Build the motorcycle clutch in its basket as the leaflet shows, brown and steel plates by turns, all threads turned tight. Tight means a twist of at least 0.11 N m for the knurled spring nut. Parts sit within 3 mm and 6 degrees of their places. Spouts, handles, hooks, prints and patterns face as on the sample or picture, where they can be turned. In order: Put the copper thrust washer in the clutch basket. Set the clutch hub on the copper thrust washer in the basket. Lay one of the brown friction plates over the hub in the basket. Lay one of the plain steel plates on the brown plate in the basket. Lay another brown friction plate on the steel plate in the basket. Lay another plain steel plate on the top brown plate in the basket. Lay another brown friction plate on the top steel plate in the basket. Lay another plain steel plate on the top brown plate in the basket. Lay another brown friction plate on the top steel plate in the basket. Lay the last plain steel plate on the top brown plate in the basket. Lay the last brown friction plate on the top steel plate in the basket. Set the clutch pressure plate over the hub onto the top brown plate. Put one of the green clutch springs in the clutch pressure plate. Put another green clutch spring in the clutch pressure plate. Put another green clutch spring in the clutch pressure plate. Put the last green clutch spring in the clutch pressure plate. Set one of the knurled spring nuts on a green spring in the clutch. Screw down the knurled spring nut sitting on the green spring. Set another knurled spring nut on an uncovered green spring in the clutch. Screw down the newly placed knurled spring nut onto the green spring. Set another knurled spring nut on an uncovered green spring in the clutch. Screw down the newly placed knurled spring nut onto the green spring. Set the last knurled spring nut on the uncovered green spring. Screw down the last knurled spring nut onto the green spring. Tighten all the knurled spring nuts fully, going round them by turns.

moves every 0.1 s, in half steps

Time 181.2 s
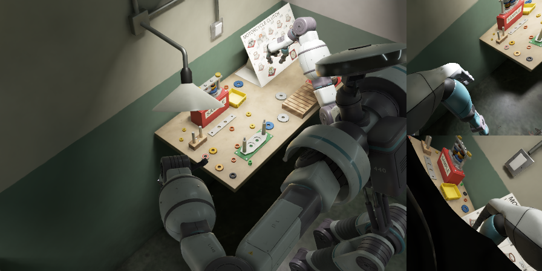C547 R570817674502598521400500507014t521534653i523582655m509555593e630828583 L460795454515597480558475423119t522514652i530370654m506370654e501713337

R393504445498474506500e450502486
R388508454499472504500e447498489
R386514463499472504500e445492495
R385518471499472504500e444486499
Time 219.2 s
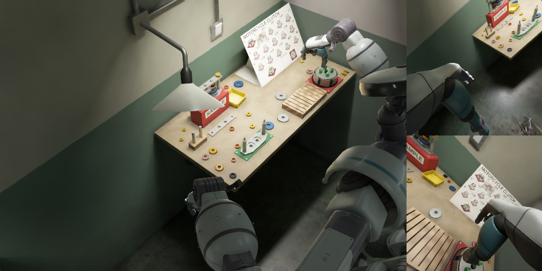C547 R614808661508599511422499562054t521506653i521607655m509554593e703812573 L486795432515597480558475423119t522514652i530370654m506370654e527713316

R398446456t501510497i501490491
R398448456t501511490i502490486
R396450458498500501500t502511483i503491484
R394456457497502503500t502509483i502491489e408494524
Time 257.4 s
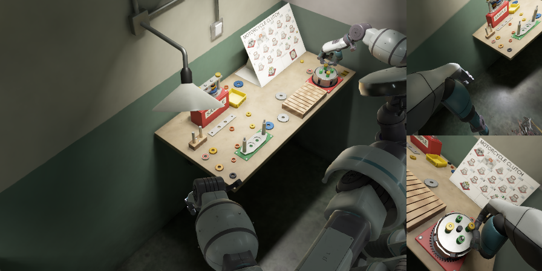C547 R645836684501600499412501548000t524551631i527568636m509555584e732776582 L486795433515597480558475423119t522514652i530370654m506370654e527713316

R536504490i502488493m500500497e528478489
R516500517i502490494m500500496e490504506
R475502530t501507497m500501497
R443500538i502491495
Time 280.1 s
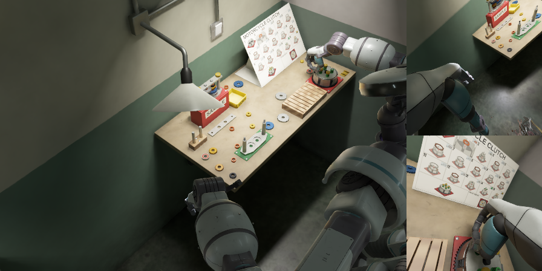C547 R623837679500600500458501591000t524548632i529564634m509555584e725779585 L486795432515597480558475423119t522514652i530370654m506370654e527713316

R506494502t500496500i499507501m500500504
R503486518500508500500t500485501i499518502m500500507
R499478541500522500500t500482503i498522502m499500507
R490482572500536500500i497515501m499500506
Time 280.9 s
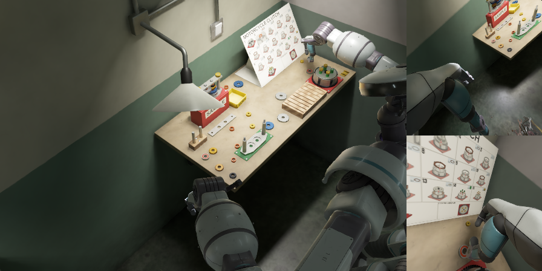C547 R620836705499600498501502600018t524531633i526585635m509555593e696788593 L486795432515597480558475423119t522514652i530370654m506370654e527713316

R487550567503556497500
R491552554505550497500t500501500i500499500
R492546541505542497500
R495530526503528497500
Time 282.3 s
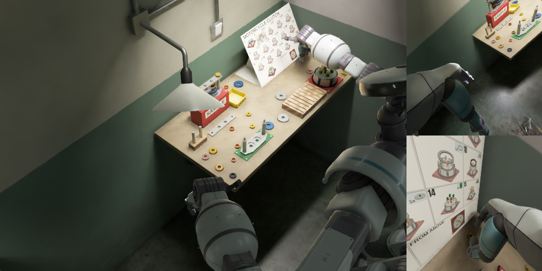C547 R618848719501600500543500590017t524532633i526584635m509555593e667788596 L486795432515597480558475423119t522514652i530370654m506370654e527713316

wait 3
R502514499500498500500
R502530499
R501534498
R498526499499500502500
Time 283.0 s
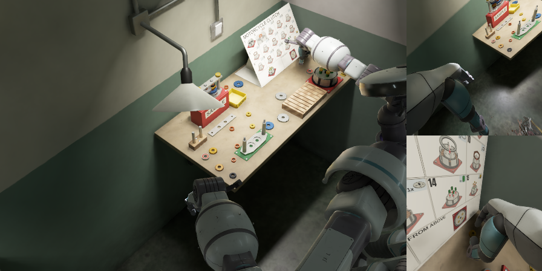C547 R618852719501600500542500591017t524532633i526584635m509555593e667789595 L486795432515597480558475423119t522514652i530370654m506370654e527713316

R500514500
hold
hold
hold
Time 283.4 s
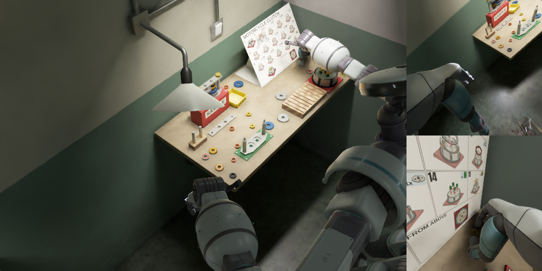C547 R618854719500600499542501591017t524532633i526584635m509555593e666790595 L486795432515597480558475423119t522514652i530370654m506370654e527713316

Rt500501500i500498500
Rt500504500i500495500
hold
Rt500504500i500495500
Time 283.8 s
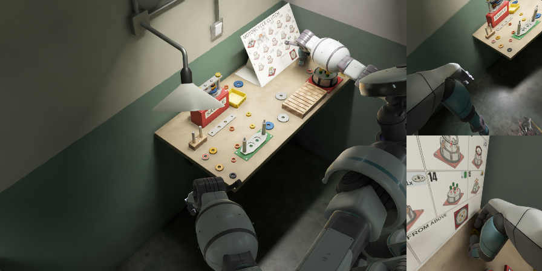C547 R618854719500600499542501591012t524535633i526580635m509555593e666790595 L486795432515597480558475423119t522514652i530370654m506370654e527713316

Ri501495500
Ri501495500
Rt500502500i501495500
Rt500503500i500495500
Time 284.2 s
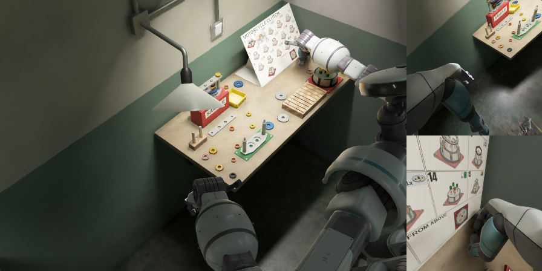C547 R618854719500600499542501591007t524538633i527574636m509555593e666790595 L486795432515597480558475423119t522514652i530370654m506370654e527713316

Rt500499500i500499500
Rt500500499i500498499m500500499
R500502500t501503498i501497497m500499496
hold
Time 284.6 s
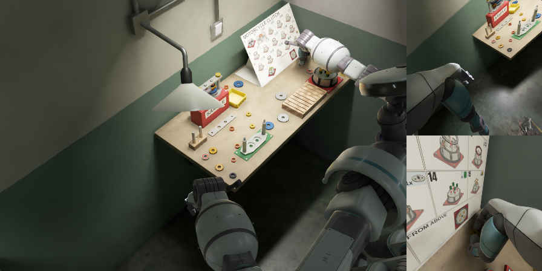C547 R618854719500600499542501591006t524538633i527573635m509554591e666790595 L486795432515597480558475423119t522514652i530370654m506370654e527713316

Rt501506498i501495498m500500496
Rm500500496
Rt500505499m500500496
Rm500500496
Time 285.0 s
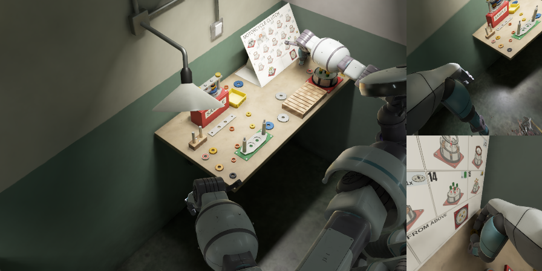C547 R618854719500600499542501591005t524538633i527573635m509554586e666790595 L486795432515597480558475423119t522514652i530370654m506370654e527713316

Rm500500496
R500500500
R500494500m500500496
R500488500e509492505
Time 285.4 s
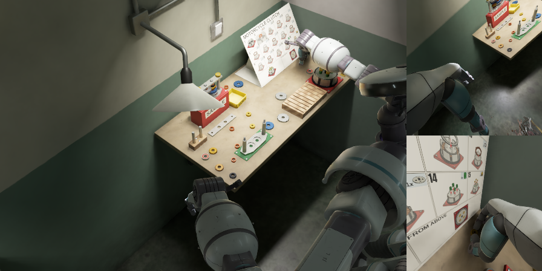C547 R618853719500600499542501591005t524538633i527573635m509554581e666790595 L486795432515597480558475423119t522514652i530370654m506370654e527713316

R500482500
R502478499500498500500t501505498m500501498
R509468490500490500500
R517456478500478500500
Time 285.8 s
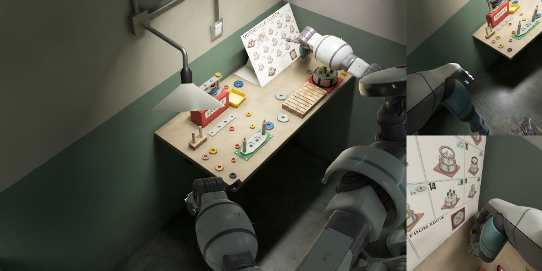C547 R619848717501600500537500593005t524538633i527573635m509555579e671789596 L485795432515597480558475423119t522514652i530370654m506370654e527713316

R532440461500464500500
R543428444499452502500
R553428430498444501500
R558438421498444501500e662452473
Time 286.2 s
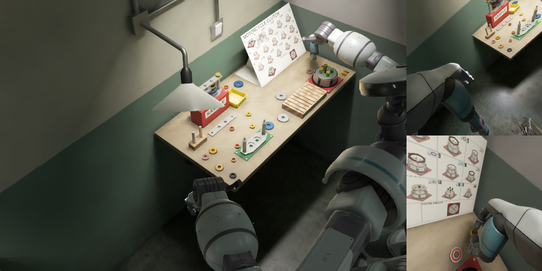C547 R628834705501600501502499600005t524538633i527573635m509555579e700787592 L486795432515597480558475423119t522514652i530370654m506370654e527712316

R555460422498454501500
R550480427497462503500
R546492432495468503500
R543496437496472501500e596406477
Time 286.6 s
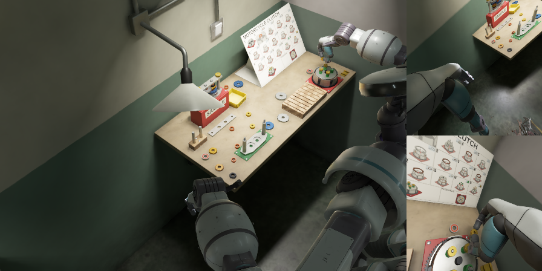C547 R639830689501600500475500597005t524538633i527573635m509555579e727774585 L486795432515597480558475423119t522514652i530370654m506370654e527713316

R541498443498476501500e583378486
R540500447498478501500e565372490
R535502452498480501500
R527504458498484501500
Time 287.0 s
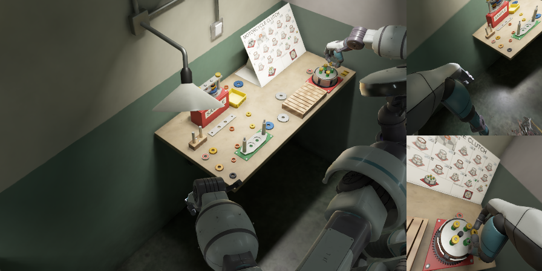C547 R647830678501600501460500592005t524538633i527573635m509555579e742749583 L486795432515597480558475423119t522514652i530370654m506370654e527712316

R516502473498490501500
R507500490
R502502499498498501500
hold
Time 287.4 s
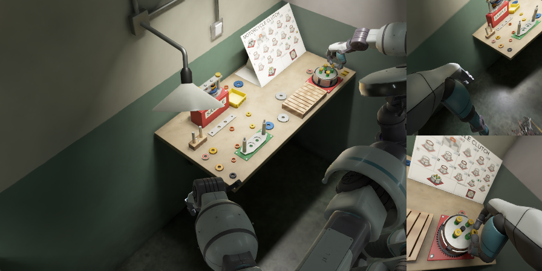C547 R648830676501600499457501590005t524538633i527573635m509555579e743737583 L486795432515597480558475423119t522514652i530370654m506370654e527713316

hold
hold
hold
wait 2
R498506501
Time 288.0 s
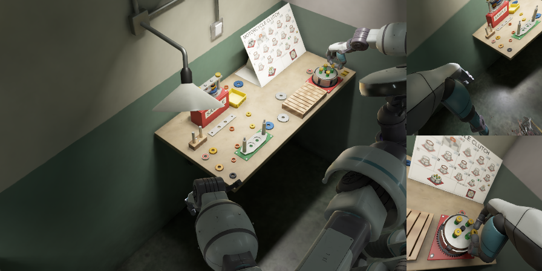C547 R648830676500600499457501590005t524538633i527573635m509555579e743737583 L486795432515597480558475423119t522514652i530370654m506370654e527713316

R498510501
R498512501
R499510502
R500512500500502500500
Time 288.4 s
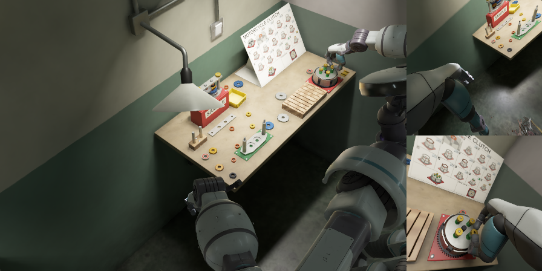C547 R648833676500600499457501590005t524538633i527573635m509555579e743741583 L486795432515597480558475423119t522514652i530370654m506370654e527712316

R500508500
R500504500
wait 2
Rt501503499i500498499
Rt500499500i500499500
Ri500501500
Rt500499500
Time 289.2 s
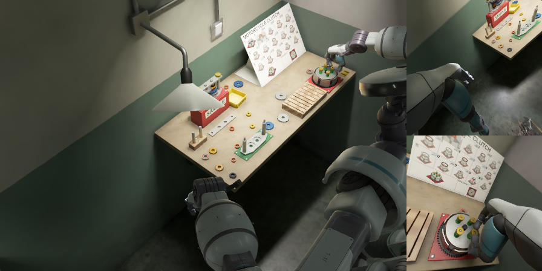C547 R648834676500600499458501591007t524537633i527574636m509555579e743743582 L486795432515597480558475423119t522514652i530370654m506370654e527712316

Rt500499500i500501500
Rt500498500i500501500
Rt500495500i499506500m500500501
Ri499508499m500499507
Rt500498500
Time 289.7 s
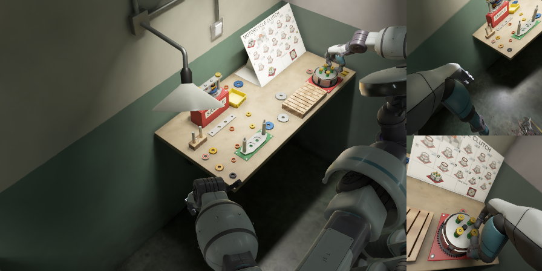C547 R648834676500600499458501591015t524532633i526580635m509554582e743743582 L486795432515597480558475423119t522514652i530370654m506370654e527713316

Rt500502500m500500507
Rm500500508
hold
Rm500500505
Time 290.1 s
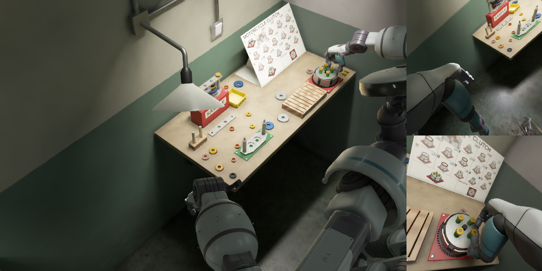C547 R648834676500600499458501591013t524535633i526582635m509554591e743743582 L486795432515597480558475423119t522514652i530370654m506370654e527713316

Ri500499501
hold
hold
Re504520495
Re504534493
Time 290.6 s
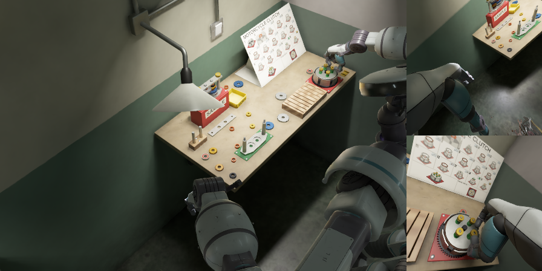C547 R648834676500600499458501591013t524535633i526581636m509554592e743744582 L486795432515597480558475423119t522514652i530370654m506370654e527712316

Re505540491
Re506550487
Re505564483
R500502500e501572482
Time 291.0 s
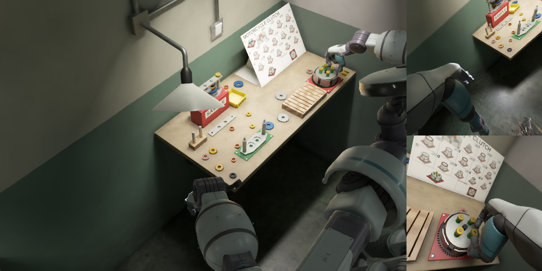C547 R648834676500600499458501591013t524535633i526581636m509554592e745755579 L486795432515597480558475423119t522514652i530370654m506370654e527713316

Re497576480
Re494580477
R500500500e487578480
Re483578479
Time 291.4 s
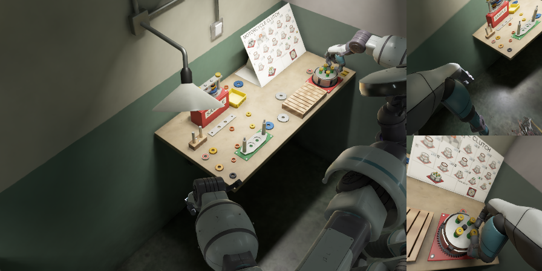C547 R648834676500600499458501591013t524535633i526581636m509554592e743772575 L486795432515597480558475423119t522514652i530370654m506370654e527712316

Re479578479
R500502500e475576478
Re471574479
Re466572480
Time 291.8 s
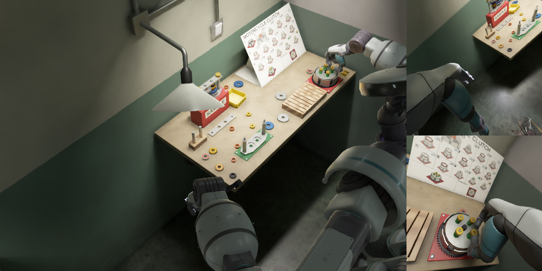C547 R648834676500600499458501591013t524535633i526581636m509554593e738788570 L486795432515597480558475423119t522514652i530370654m506370654e527712316

Re462570481
R500500500e457566482
Re457562484
Re470540489
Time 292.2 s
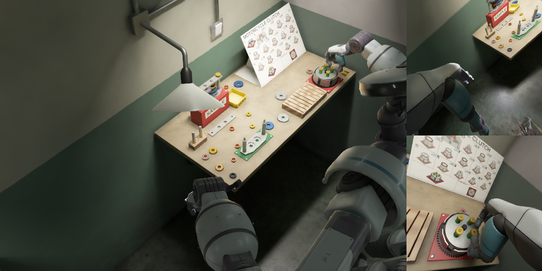C547 R648834676500600499458501591013t524535633i526581636m509554593e729803566 L486795432515597480558475423119t522514652i530370654m506370654e527713316

hold
hold
hold
R523502509t500501501i500498500
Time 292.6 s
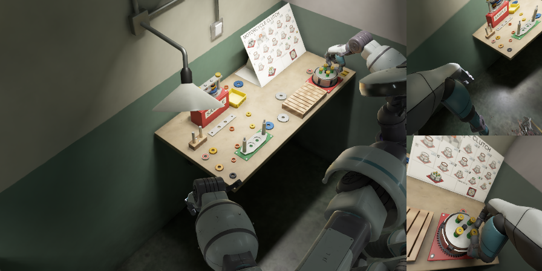C547 R648834676500600499458501591013t524535633i526581636m509554593e728805565 L486795432515597480558475423119t522514652i530370654m506370654e527713316

R538504519501498498500t500504500i500495500
R517510542i501495500
R484514558i501495500
R466508540t501502500i501495500
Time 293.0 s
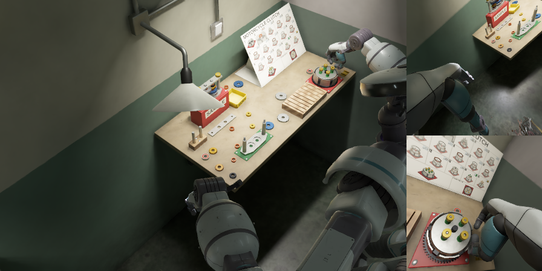C547 R650836685501600499457501590006t524539633i527576636m509554593e725802569 L486795432515597480559475423119t522514652i530370654m506370654e527713316

R465502505t500502500i500495500
R485500471t500503500i500495500
R510498451t500503500i500495500
R524498444t502503501i501495500
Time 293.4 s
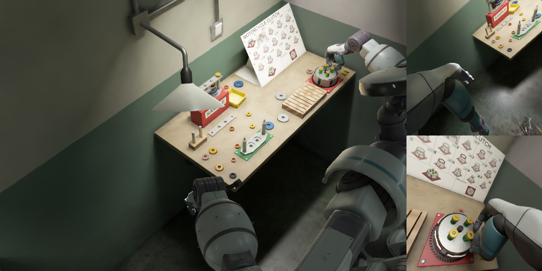C547 R649836679501600500457501590000t521543633i527569636m509554593e726803568 L486795432515597480558475423119t522514652i530370654m506370654e527713316

R528500444t503503501i501495500
R526500445t502500501
R525504449t501503498i501493496m500500499
R522504473t501507496i502489494m500500496
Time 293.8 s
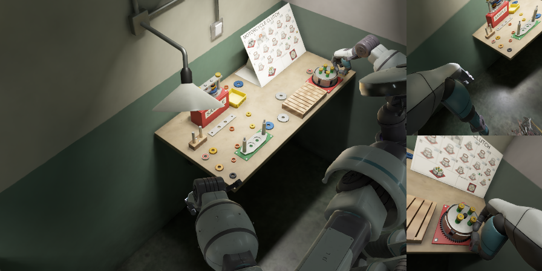C547 R655836669501600500458500591000t524545633i528567635m509554592e734806559 L486795432515597480558475423119t522514652i530370654m506370654e527713316

R519502505t501511495i502488493
R499500539m500500496
R476502562t501509497m500500496
R465500573m500500496
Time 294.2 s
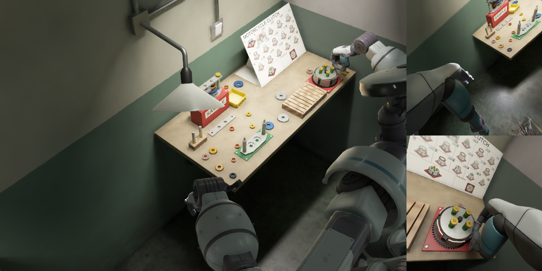C547 R653836678501600499457501590000t524548632i528563634m509554586e731803563 L486795432515597480559475423119t522514652i530370654m506370654e527713316

R464500569t501507497i501494497m500500496
R462500537t501502499i501499500m500500496
R463500500t500499500i500501501m500500496
R484500468i500502501m500501497
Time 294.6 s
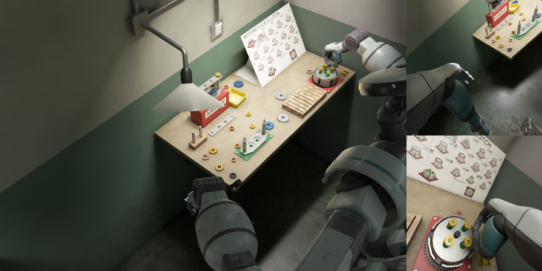C547 R646836684502600499457501590000t522548632i528564635m509555582e723802571 L486795432515597480558475423119t522514652i530370654m506370654e527713316

R507498452t501499500i500501500m500501500
R522500444m500500502
R527500443t504503499i501496498m500499503e538518455
R525502443t504507497i501491495m500500501e534518454
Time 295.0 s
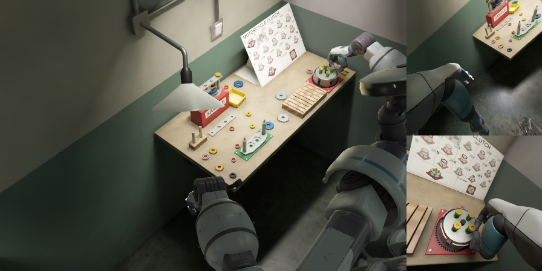C547 R652836675501600500458500591000t524549631i527572638m509555583e730804564 L486795432515597480558475423119t522514652i530370654m506370654e527713316

R524504444t502508496i502484492m500500498
R522504467i503487493m500501497
R522500504m500501497
R501498540t501507498m500501498
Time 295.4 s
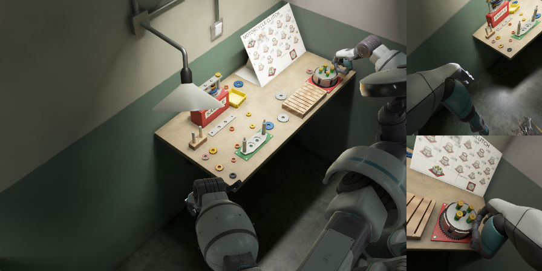C547 R657836671501600500458501591000t525550631i531563635m509556580e735805558 L486795432515597480558475423119t522514652i530370654m506370654e527713316

R476500562i499491495m500500498
R462502574m500500499
R461500570t501507497i499492495
R462498537t501503498i501496497m500501497
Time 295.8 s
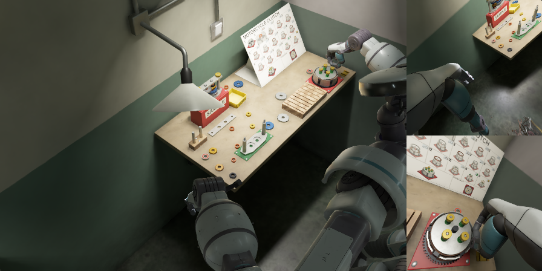C547 R649837685501600499457502590000t524550632i528564635m509556579e726801570 L485795432515597480558475423119t522514652i530370654m506370654e527713316

R465498500t500498500i500500499
R486500469i500501499m500500501
R509498453t501498501m500499505
R522502444i501500499m500498506
